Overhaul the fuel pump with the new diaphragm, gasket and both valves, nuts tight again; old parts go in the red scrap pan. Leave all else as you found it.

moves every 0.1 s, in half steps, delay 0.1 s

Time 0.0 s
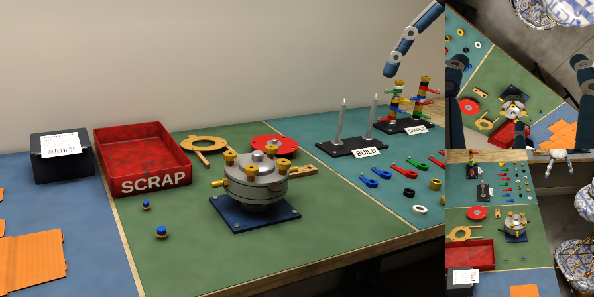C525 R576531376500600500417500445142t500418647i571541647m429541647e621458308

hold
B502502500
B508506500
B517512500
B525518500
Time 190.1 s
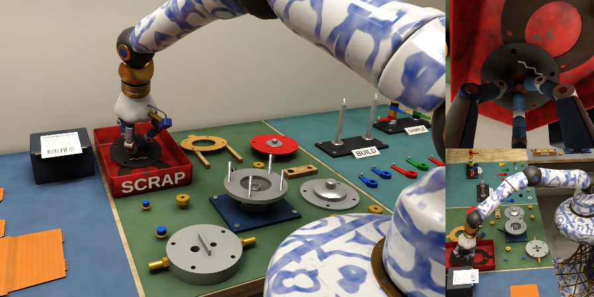C525 R452597463488595529408500461018t500482646i515508646m485508646e516505396

R506438501
R534436504499500498500i501501500
R569450510496500498500t500499500
R600466518492500498500e576454517
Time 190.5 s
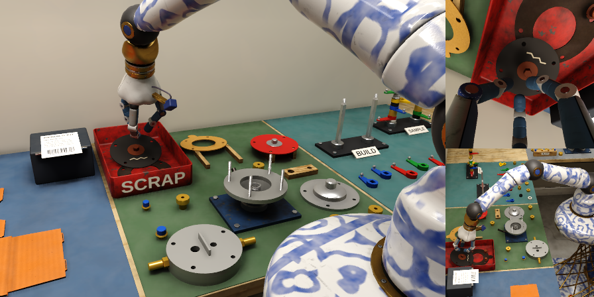C525 R457586464488595528408500461022t500481646i516509647m484509647e519499395

R621478521490500495500
R630488523487500494500
R632494523484500494500
R632498523483500492500
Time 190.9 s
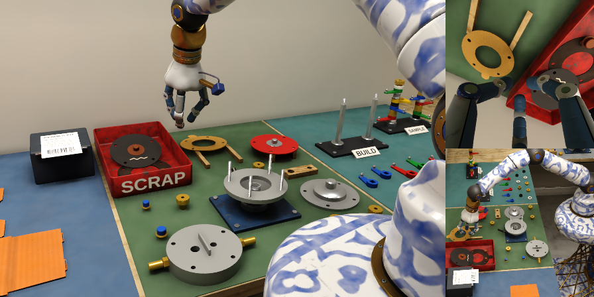C525 R483582468491597521408500461022t500481646i517509647m484509647e536490398

R632502523483500492500
R631506525483500492500
R631512525484500494500
R626518521487500494500
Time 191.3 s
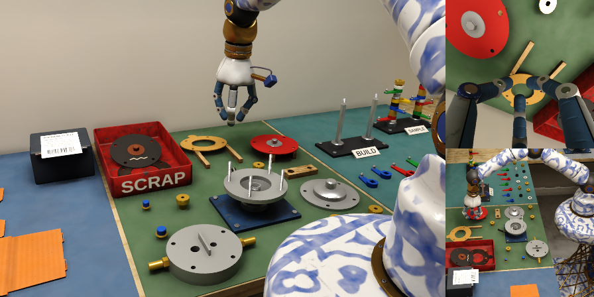C525 R512583473496600508408500461022t500480646i517509647m484509647e551490402

R617524519490500495500
R586530515492500495500
R556532509495500496500
R525520505498500497500
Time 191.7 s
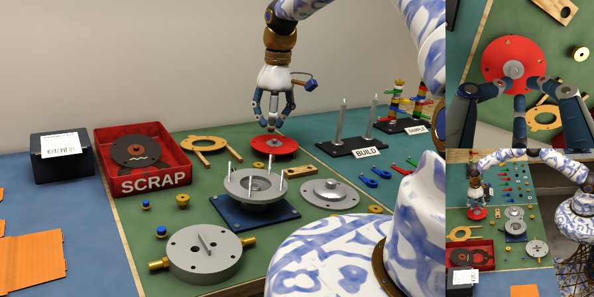C525 R534589477499600501408499461023t500480646i517509647m484509647e562495405

R508506502
R500500500
hold
hold
hold
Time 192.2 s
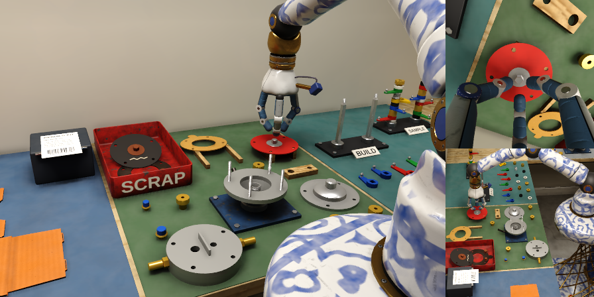C525 R536591477500600500408500461023t500480646i517509647m484509647e562497406

R499516503
R499534503
R499536503
R500528500
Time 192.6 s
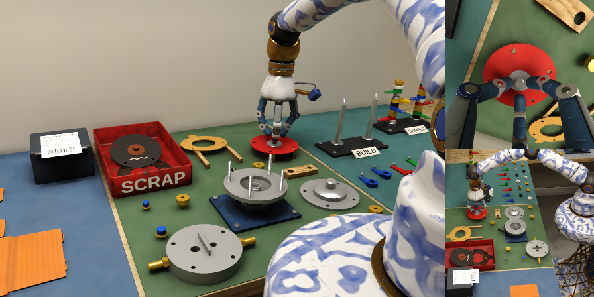C525 R536595478500600500408500461023t500480646i517509647m484509647e562499407

R500514500
hold
R500502500
Rm499501500
Rt500502500i498499500m502499500
Rt500504500i496498500m504498500
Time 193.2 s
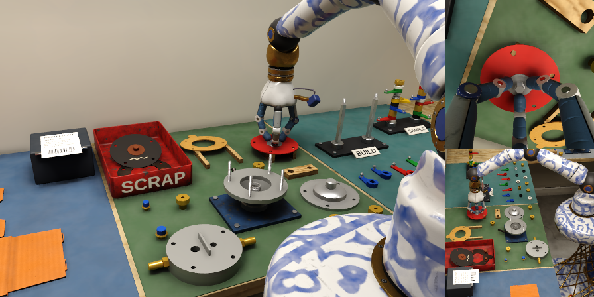C525 R536598478500600501408500461022t500480646i517509646m484509646e562501408

Rt500504500
Rt500504500i496498500m504498500
Rt500504500i496498500m504498500
Rt500504500i496498500m504498500
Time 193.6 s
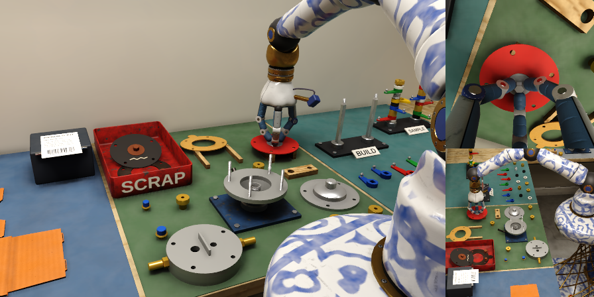C525 R536598478500600501408500461012t500486646i512507646m488507646e562501408

Rt500499500i496498500m504498500
Rt500502499i497498498m503498498
Rt500506497i493496496m507496496
Rt500509496i490495494m510495494
R500500500
R500492500i491495495m509495495
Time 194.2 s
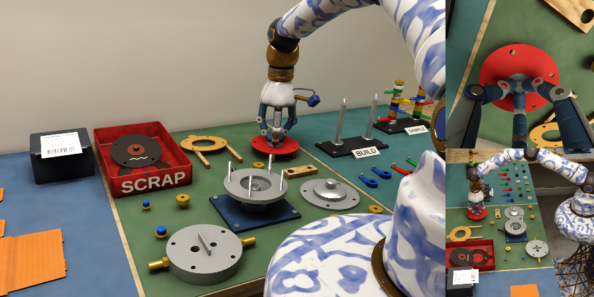C525 R536598478500600501408500461009t500487646i511506646m490506646e562501408

R500478500
R500456500
R498440494
R491434468
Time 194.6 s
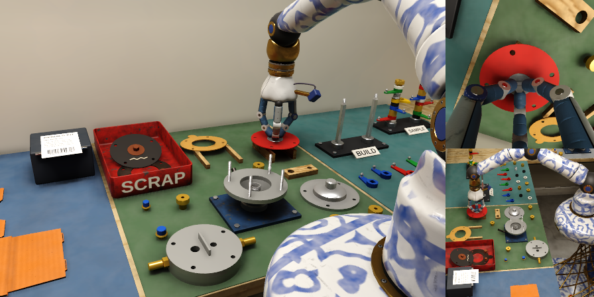C525 R536593478500600501408500461008t500487646i511506646m490506646e562499407

R483436437e514422460
R474444409
R470456393
R468466385
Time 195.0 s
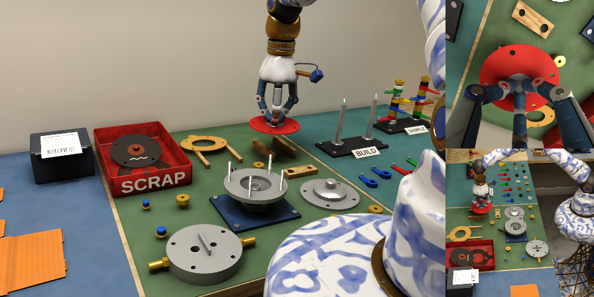C525 R532580466500600501408500461008t500487646i511506646m490506646e564482398

R466472382
R467478380
R466482379
R465490380
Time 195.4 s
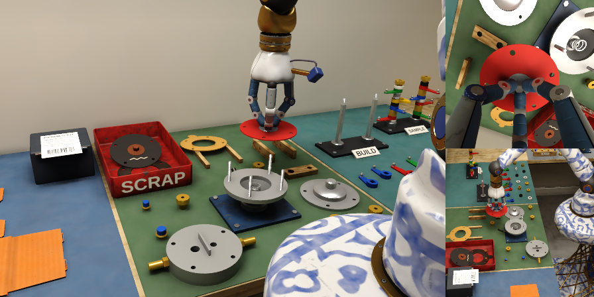C525 R525574441500600502408501461008t500487646i511506646m490506646e563465383

R467500383
R475514407
R484524439
R490518471
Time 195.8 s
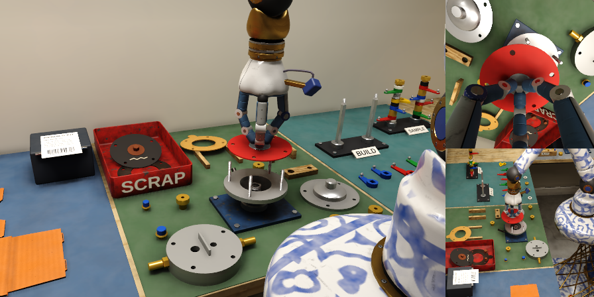C525 R518573417500600502408501461008t500487646i511506646m490506646e559457370

R496506491
hold
hold
R500500500
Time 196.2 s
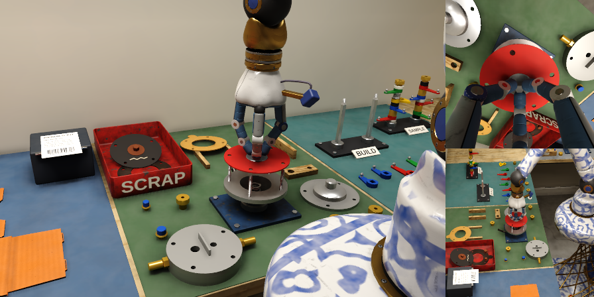C525 R517576413500600501408500461008t500487646i511506646m490506646e558456370

R500502500
R501506502
R501508502
R503506501
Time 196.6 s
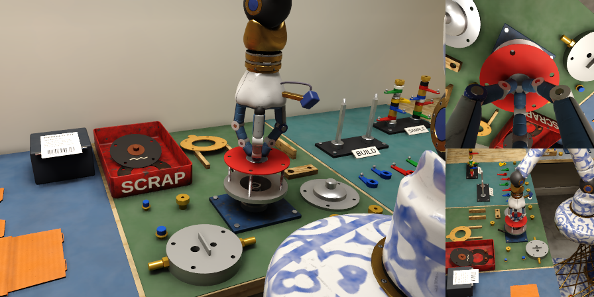C525 R517577413500600500408500461008t500487646i511506646m490506646e558457371

R503506501500502500500
R500510500
R500510500
R500510500m508494495
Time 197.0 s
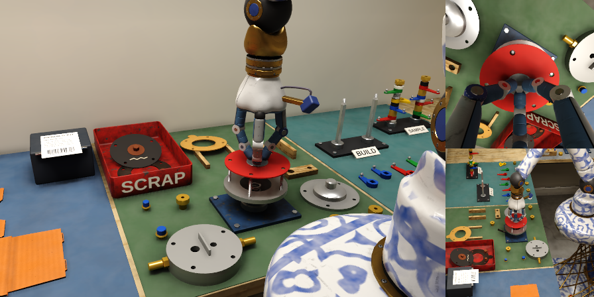C525 R518579414500600500408500462008t500487646i511506646m490506646e558458372

R500510500
R500510500
R500510500
R500510500
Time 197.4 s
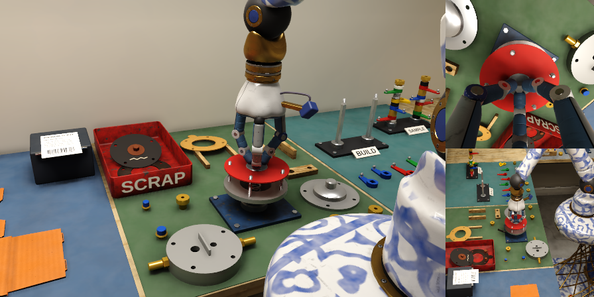C525 R518581414500600500408500461008t500487646i510506646m490506646e557459374

R500510500
R500510500
R500510500
R500510500
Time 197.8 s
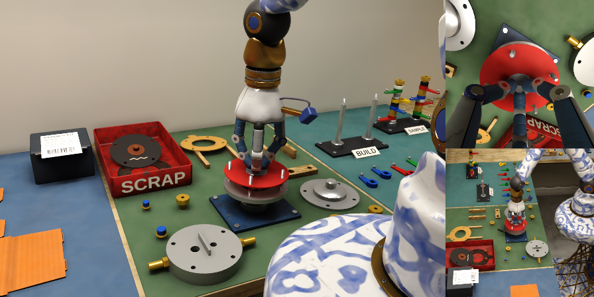C525 R518583414500600500408500462008t500487646i511506646m490506646e557460375

R500510500
R500510500
R500510500
R500510500
